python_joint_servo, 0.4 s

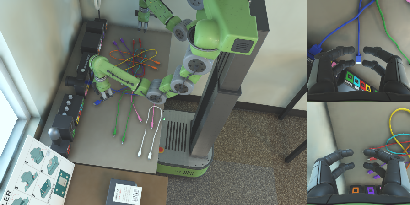R joints 36 -30 69 68 128 137 2, 369 -406 72, 0 0 -100, 0 100 0, 21, tips 18 -18 131, 18 18 131, -18 18 131, -18 -18 131. L joints -10 13 13 86 123 145 89, 512 118 43, 0 0 -100, -72 69 0, 17, tips 19 17 131, 18 -16 130, -18 -17 131, -18 17 131. Torso joints 693. Base. Camera 230 1005 1337, 0 -57 -82, -99 -12 8
right.servo_j([0.628, -0.517, 1.210, 1.183, 2.240, 2.392, 0.039])
right.gripper.move(0.021)
right.move_thumb(0.018, -0.018, 0.131)
right.move_index(0.018, 0.018, 0.131)
right.move_middle(-0.018, 0.018, 0.131)
right.move_ring(-0.018, -0.018, 0.131)
left.servo_j([-0.180, 0.220, 0.218, 1.504, 2.140, 2.527, 1.552])
left.gripper.move(0.017)
left.move_thumb(0.019, 0.017, 0.131)
left.move_index(0.018, -0.016, 0.130)
left.move_middle(-0.018, -0.017, 0.131)
left.move_ring(-0.018, 0.017, 0.131)
torso.move(0.693)
base.move(0.000, 0.000, 0.000)

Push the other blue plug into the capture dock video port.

right.move_index(0.018, 0.018, 0.130)
right.move_middle(-0.018, 0.018, 0.130)
right.move_ring(-0.018, -0.018, 0.130)
left.servo_j([-0.181, 0.240, 0.126, 1.480, 2.275, 2.342, 1.698])
left.move_index(0.018, -0.017, 0.131)
left.move_ring(-0.018, 0.016, 0.131)
